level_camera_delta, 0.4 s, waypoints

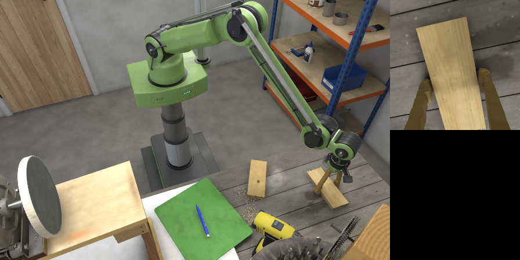R 472 1045 648, 0 100 -1, -95 0 -30, 74. Camera 1061, -4 72 69, 100 6 0

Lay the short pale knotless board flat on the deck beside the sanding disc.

R500500500500500500485
